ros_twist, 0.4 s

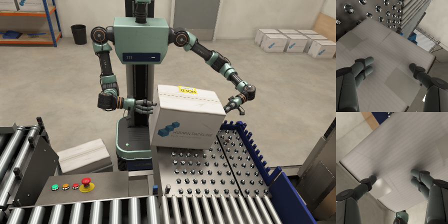R 513 35 896, 4 98 -18, -54 -13 -83, 75, tips 0 -43 145, 12 48 146, -12 50 146. L 524 406 840, 45 -85 -28, 59 5 80, 78, tips 0 46 145, 12 -47 147, -12 -50 146. Camera 1452 -63 1613, -77 15 -62, 14 99 7

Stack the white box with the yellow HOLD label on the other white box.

right_twist: {linear: {x: 0.000, y: 0.000, z: 0.018}, angular: {x: 0.00, y: 0.00, z: 0.00}}
right_gripper: {position: 0.077}
right_thumb: {thumb_x: 0.000, thumb_y: 0.000, thumb_z: 0.000}
right_index: {index_x: 0.000, index_y: 0.000, index_z: 0.000}
right_middle: {middle_x: 0.000, middle_y: 0.003, middle_z: -0.003}
left_twist: {linear: {x: -0.001, y: 0.001, z: 0.019}, angular: {x: 0.00, y: 0.00, z: 0.00}}
left_gripper: {position: 0.080}
left_thumb: {thumb_x: 0.000, thumb_y: 0.005, thumb_z: 0.002}
left_index: {index_x: 0.000, index_y: 0.000, index_z: 0.000}
left_middle: {middle_x: 0.000, middle_y: 0.007, middle_z: 0.001}
